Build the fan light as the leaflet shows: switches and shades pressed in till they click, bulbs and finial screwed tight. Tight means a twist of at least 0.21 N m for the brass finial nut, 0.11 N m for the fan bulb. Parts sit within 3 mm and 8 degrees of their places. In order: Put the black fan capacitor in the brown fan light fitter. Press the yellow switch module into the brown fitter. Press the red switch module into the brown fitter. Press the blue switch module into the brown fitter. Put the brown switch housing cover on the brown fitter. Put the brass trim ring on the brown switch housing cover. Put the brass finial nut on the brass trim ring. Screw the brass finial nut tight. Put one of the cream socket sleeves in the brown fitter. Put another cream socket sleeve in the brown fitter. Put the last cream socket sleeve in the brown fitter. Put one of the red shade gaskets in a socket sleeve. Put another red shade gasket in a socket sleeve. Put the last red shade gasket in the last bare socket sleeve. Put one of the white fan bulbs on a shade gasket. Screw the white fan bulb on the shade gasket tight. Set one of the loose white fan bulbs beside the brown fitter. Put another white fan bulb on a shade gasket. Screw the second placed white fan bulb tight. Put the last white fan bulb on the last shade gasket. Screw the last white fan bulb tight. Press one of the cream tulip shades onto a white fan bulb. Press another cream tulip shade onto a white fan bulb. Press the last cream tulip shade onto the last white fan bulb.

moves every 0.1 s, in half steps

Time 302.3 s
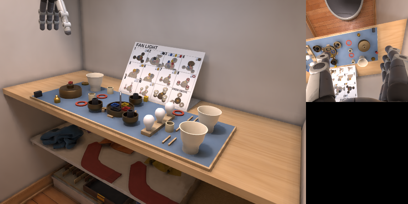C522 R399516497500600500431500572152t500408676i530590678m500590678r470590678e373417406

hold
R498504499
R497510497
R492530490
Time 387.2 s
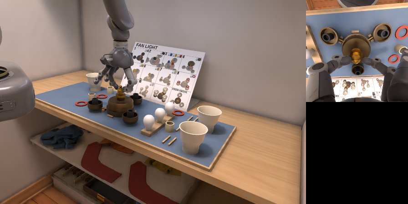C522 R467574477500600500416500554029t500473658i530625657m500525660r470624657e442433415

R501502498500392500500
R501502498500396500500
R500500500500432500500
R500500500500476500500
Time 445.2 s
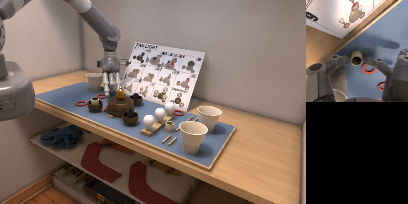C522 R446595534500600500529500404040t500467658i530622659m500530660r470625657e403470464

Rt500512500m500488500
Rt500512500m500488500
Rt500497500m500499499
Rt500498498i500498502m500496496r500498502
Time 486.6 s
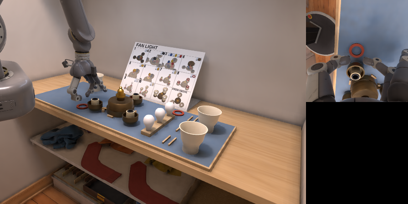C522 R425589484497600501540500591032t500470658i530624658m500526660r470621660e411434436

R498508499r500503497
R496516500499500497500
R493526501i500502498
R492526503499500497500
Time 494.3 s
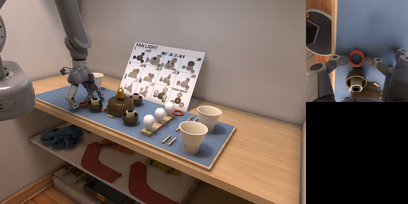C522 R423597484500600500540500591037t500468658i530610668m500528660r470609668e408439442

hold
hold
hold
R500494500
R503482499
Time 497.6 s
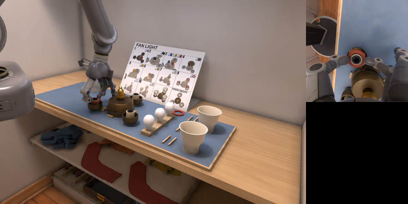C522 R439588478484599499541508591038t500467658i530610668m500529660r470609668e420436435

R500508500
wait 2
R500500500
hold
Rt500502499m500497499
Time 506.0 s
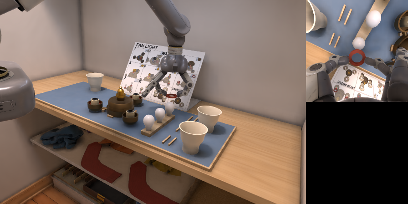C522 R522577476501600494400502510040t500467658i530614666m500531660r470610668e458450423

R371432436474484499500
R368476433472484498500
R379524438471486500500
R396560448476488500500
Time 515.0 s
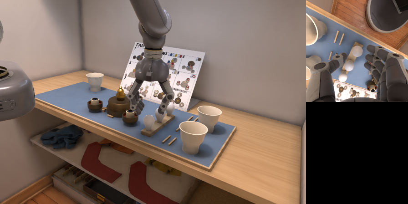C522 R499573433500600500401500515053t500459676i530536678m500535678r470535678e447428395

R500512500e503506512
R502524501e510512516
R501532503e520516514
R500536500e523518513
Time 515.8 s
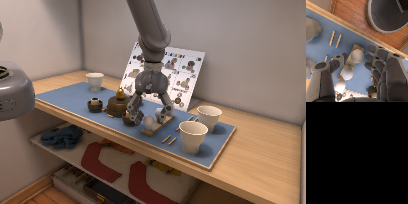C522 R499584433500600500401500515052t500461676i530536678m500536678r470536678e453434400

hold
R500502500
hold
hold
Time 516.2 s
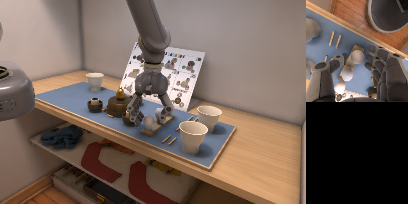C522 R499584433500600500401500515052t500461676i530536678m500536678r470536678e454434400

Rt500504500i500496500m500496500r500496500
Rt500512500i500489500m500488500r500488500
Ri500489500
Rt500503500i500499500m500499500r500498500
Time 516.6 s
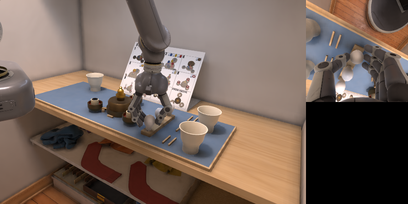C522 R500584433500600500401500515038t500468676i530527678m500529679r470526678e454434400

Rt500504498i500500499m500498499r500500499
Rt500508497i500499499m500495498r500499499
R500498500
R500492500t500508498i500496499m500493498r500496499
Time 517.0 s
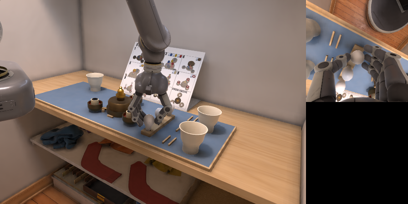C522 R499584433500600500401500515037t500470675i530527677m500531678r470527677e454434400

R497482501i500497500m500492498
R493460506500494500500m500491498
R484438517500486500500
R462432540499468502500i500499500m500490498r500499500
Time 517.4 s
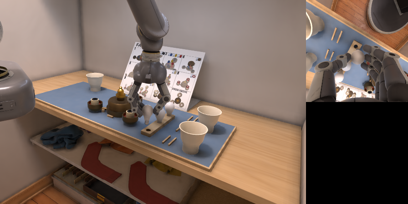C522 R497574436501600501400500507037t500471675i530524677m500531678r470524677e448429397

R442440559497452501500
R432466570498444499500
R436492567500446500500
R457506546499462502500
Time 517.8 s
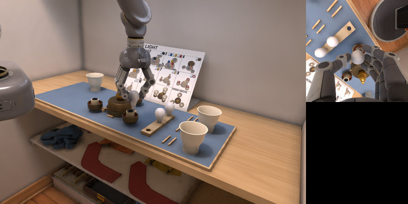C522 R484567449501600500404501471037t500471675i530524677m500531678r470523677e440425399

R478508525499480502500
R491504509502492501500
R497500501502498501500
hold
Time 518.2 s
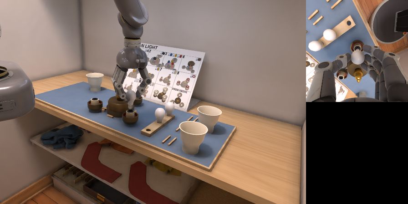C522 R481568452500600500408500462037t500471675i530524677m500531678r470523677e440426400

hold
R500500500
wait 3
R502504501
R502506501
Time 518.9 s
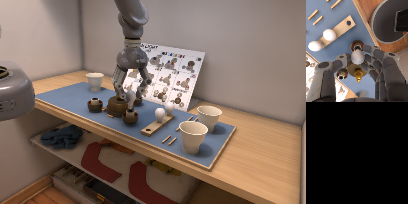C522 R481569452500600500407500462037t500471675i530524677m500531678r470523677e441426400

R502508501
R500508500
R500508500
R500508500
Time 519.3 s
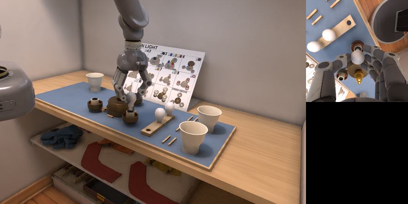C522 R481571452500600500407500462036t500471675i530524677m500531678r470523677e442427401

R500508500
R498508499
R498508499
R500506500
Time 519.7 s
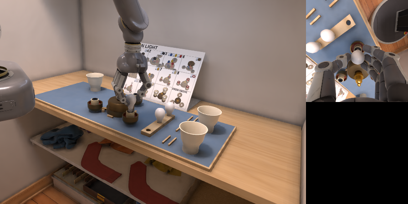C522 R481572452500600500407500462036t500471675i530524677m500531678r470523677e443427401

Rt500506499i500499500m500489497r500499500
hold
hold
R500502500500518500500
R500502500500540500500
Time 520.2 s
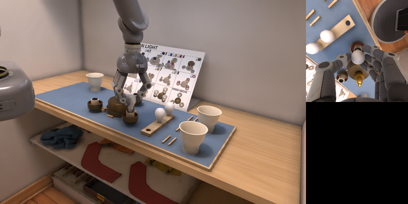C522 R481573452500600500405500467036t500472675i530523677m500531678r470522677e443427402

R500502500500572500500
R499502497500600500500
R498502499500614500500e476498529
R498504499499616502500
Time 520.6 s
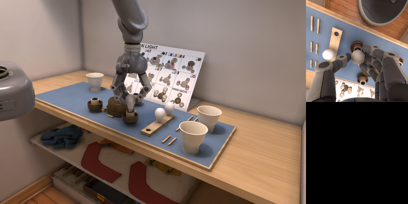C522 R481573451501600500403501524036t500472675i530523677m500531678r470522677e438427406

R498502499500616500500
R498502499500614500500
R497504501502614501500
R497504501502614501500
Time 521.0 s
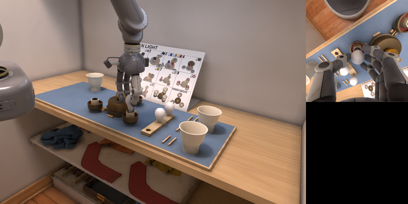C522 R481573451500600500458500591036t500471675i530523677m500531678r470522677e434426411

R497502501500616500500e473504534
R497502503500614500500
R498502504500614500500
R499502502500614500500
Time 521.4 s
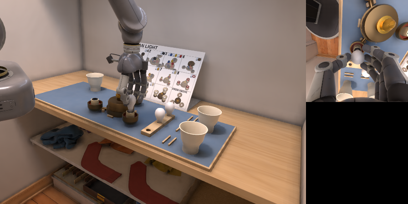C522 R480573451500600500554500584036t500471675i530523677m500531678r470522677e428427418

R498502504500614500500
R498502504501614498500
R501502503501614498500
R501502503500614500500e469514539
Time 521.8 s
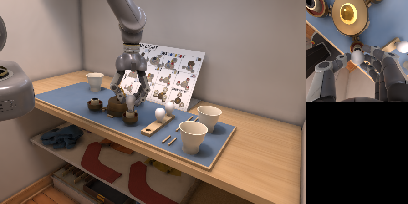C522 R480573451500600500599500511036t500471675i530523677m500531678r470522677e422429424

R501502503500614500500
R501502503501616498500
R501502503501616498500
R503502503500614500500
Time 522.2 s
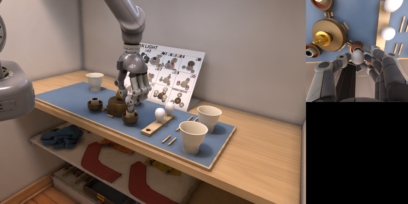C522 R480573452500600500571500429036t500471675i530523677m500531678r470522677e415432432

R504502502498614499500m500488497
R502502501498614499500
R502502501498614499500
R503502499500614500500e459542551
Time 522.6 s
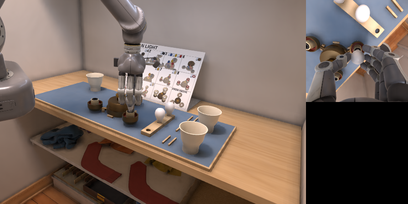C522 R480573452500600500490500401036t500471675i530523677m500531678r470522677e408439442

R503502499501614498500
R503502499498606499500
R500502500498564499500
R500502500500520500500
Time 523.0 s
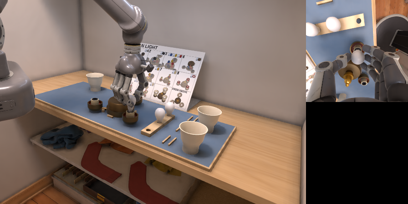C522 R481573452501600500427500432036t500471675i530523677m500531678r470522677e400447451

hold
hold
R500502500t500505499m500491498
R500502500499492502500t500501500m500497499
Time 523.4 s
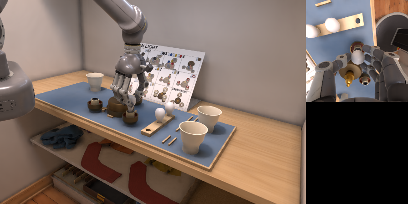C522 R481573452500600500426501433036t500471675i530523677m500531678r470522677e400447451

R500502500499478502500t500499500i500501500m500501500r500501500
R498502499500462500500t500498500i500503500m500502500r500502500
R498500499500432500500t500497500i500504500m500503500r500504500
R499498497500406500500t500496500i500505500m500504500r500505500
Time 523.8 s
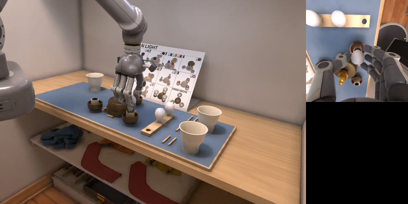C522 R481574452500600500452500413041t500469675i530525677m500533678r470524677e403444447

R501498498500398500500t500494500i500507501m500502500r500508501
R498500499500396500500t500496500i500506501m500499500r500507501
R499498502500396500500i500505501r500506501
R500498500500396500500
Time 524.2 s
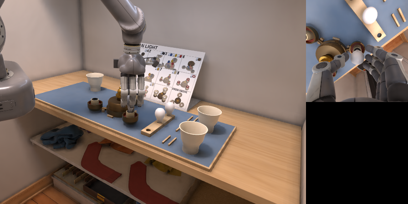C522 R480574452500600500530500404047t500464676i530532678m500535678r470532678e411436438

R500498500500396500500
R498498499500396500500
R500498500500396500500
R501500498500394500500
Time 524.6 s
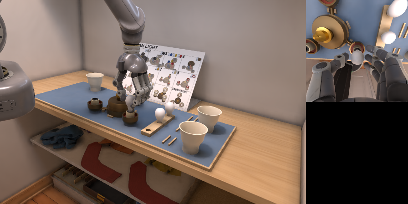C522 R480573452501600500590499456046t500464676i530533678m500534678r470533678e418431429

R501500498499396502500
R500498500499396502500
R500498500500396500500
R501500498502396501500
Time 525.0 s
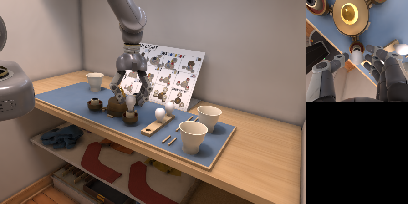C522 R480573452501600500593500536046t500464676i530533678m500534678r470533678e424428422

R501500498499396502500e522496477
R500500500499396502500
R499500502500396500500
R501498498500396500500
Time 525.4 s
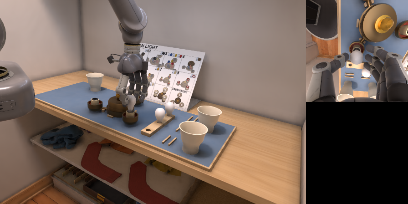C522 R480573452500600500538500593046t500464676i530533678m500534678r470533678e429427417

R501498498500396500500
R500500500500396500500
R500500500499396502500
R500500500499404502500
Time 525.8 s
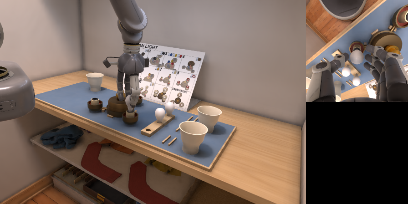C522 R480573452500600500468500595046t500464676i530533678m500534678r470533678e434427411

R500500500500440500500
R500500500
hold
hold
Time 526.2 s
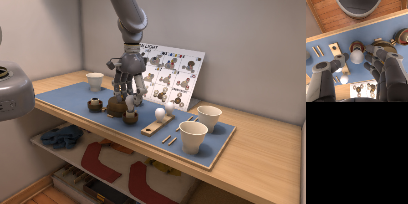C522 R481573452500600500436501577046t500464676i530533678m500534678r470533678e436427409

Rt500503500i500496500m500495500r500496500
Rt500504500i500495500m500494500
Rt500504500i500495500m500494500r500496500
Rt500504500i500495500m500499499r500496500
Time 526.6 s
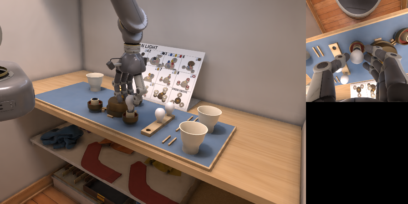C522 R481573452500600500436501577040t500467676i530529678m500530679r470530678e436427409

Rt500499500i500495500r500496500
Rr500496500
Rt500502500i500500499m500497500r500501500
Rt500507499i500500499m500495500r500500499
Rt500510498i500498499m500493499r500498499
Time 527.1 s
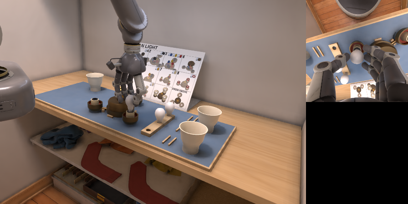C522 R481573452500600500436501577039t500468676i530525677m500530678r470527678e436427409

hold
R500500500500504500500t500509498i500497500m500492498r500497500
R500500500502526501500e491500509
R498500499502554501500i500498500m500491498r500498500
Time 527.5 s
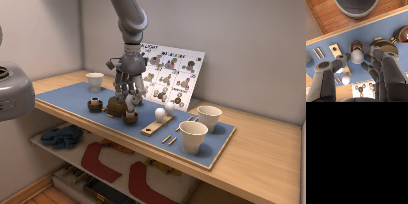C522 R481573451500600500443500582037t500470676i530522677m500530678r470524677e435427410

R499500497500584500500t500509498i500498500
R499500497500604500500
R496500498500612500500
R496500500500614500500i500499500m500489498r500499500
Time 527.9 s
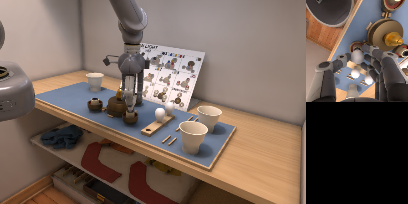C522 R481573451500600500514500599037t500471676i530521677m500531679r470523677e431427414

R497500501499614502500
R497500503499614502500
R497500503498614499500
R497500503498614499500e468508536
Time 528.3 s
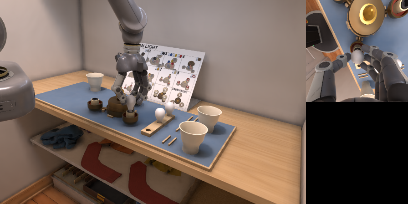C522 R480573451500600500586500551037t500471676i530520677m500531679r470522677e425428420

R498500504500614500500
R500502504500612500500t500508498i500499500m500487497r500499500
R500500504500612500500
R500500504500614500500
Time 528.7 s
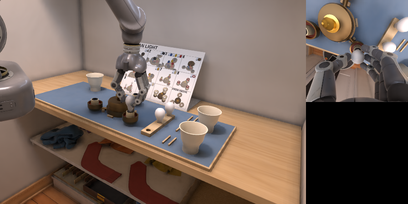C522 R480573452499600500597500477037t500471676i530520677m500531679r470522677e419430428

R500502504500614500500e465520543
R503502503500612500500
R503500503498614499500
R503500503498614499500
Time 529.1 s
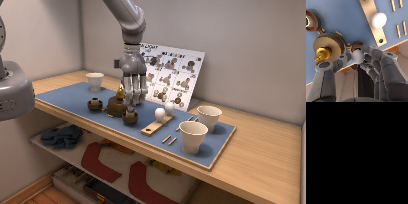C522 R480573452499600500544500410037t500471676i530519677m500531679r470521677e411435437

R504502502501614498500
R504502500501614498500
R503500499500612500500
R503500499500604500500
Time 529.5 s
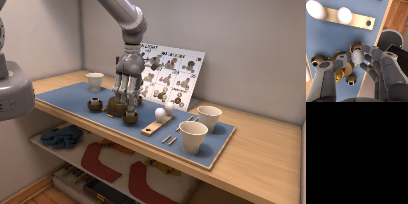C522 R481573452500600500448500414037t500472676i530519677m500532679r470521677e403443447

R503500499500564500500
R502500501500520500500
hold
hold
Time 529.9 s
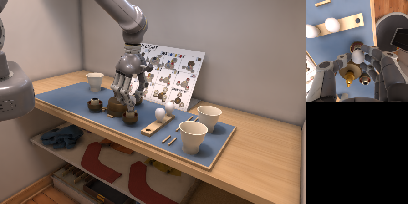C522 R481573452500600500426500433037t500472676i530519677m500532679r470521677e401447451

R500500500t500504499m500493499
R500500500500492500500t500499500m500499500
R500500500500478500500t500498500i500502500m500501500r500502500
R500502500500462500500t500497500i500503500m500503500r500503500
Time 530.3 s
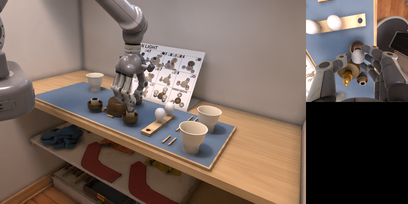C522 R481573452500600500434500425040t500470676i530520677m500534680r470522677e401446450

R499502497500432500500t500496500i500505500m500503500r500505500
R498500495500406500500t500494500i500511501m500506499r500509501
R497498497500396500500i500511501m500502499r500509501
R498498499500396500500i500509501m500498499r500507501
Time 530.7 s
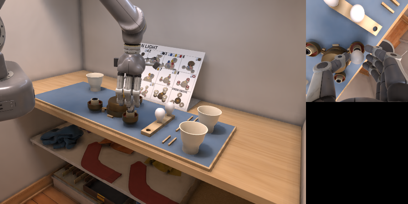C522 R480574452500600500500500400049t500465676i530530678m500538679r470531678e408439442

R500500500500396500500
R500500500500396500500r500502500
R500498500500396500500
R500498500500396500500r500501500
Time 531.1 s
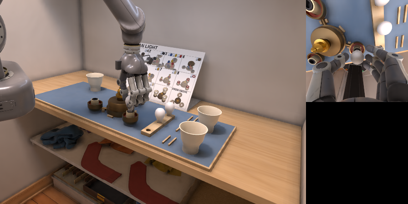C522 R480573452501600500573500431047t500464676i530533678m500535679r470533678e415433433

R500500500499396502500e527486470
R500500500499396502500
R498500499500396500500
R499500497502396501500
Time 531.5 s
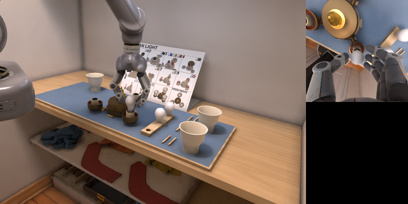C522 R480574452500600500600499496047t500464676i530533678m500535679r470534678e421429426

R501500498501396503500
R502500501500396500500
R500498500500396500500
R499498497500394500500
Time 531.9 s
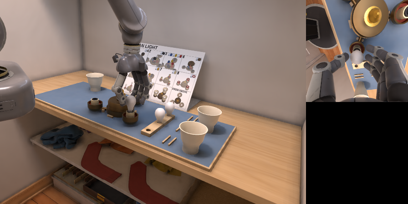C522 R480573452500600500564500577047t500464676i530533678m500535679r470534678e427428419

R501500498500396500500
R502500501500396500500e519498482
R502500501500396500500
R500500500500396500500
